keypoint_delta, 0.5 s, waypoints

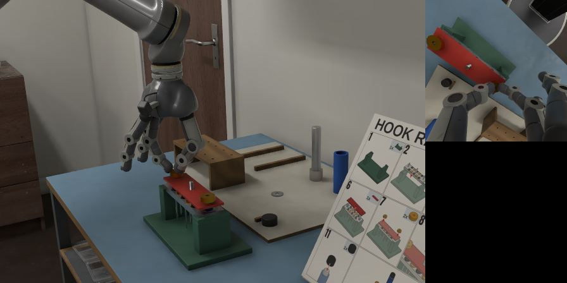R -99 409 1138, 0 100 -1, -88 0 47, 5, tips 0 -14 173, 30 95 176, 0 14 176, -30 95 176. Base. Camera 540, -2 31 95, 100 5 0

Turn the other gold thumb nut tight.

R501500500529501484469501515t500481502i500530481m500517502r500527484 B500500500
